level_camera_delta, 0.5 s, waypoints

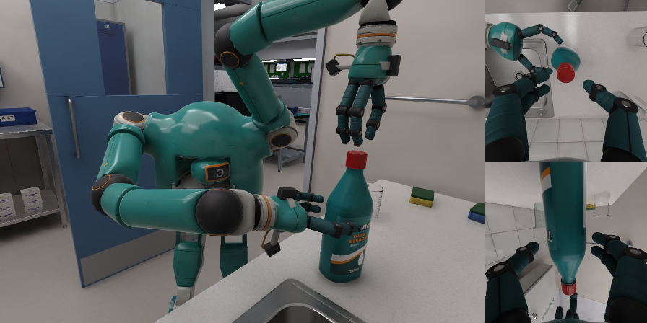R 178 242 464, 89 21 40, -41 0 91, 81, tips 0 -52 146, 12 47 146, -12 47 146. L 219 87 481, 1 100 0, 76 -1 65, 52, tips 0 35 145, 12 -34 146, -12 -34 146. Camera 1299, 1 29 96, 100 -2 0

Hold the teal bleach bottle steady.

R532508514498501500488t500506500i500494500m500495500 L500506501500555500499t500500500i500500500m500500500
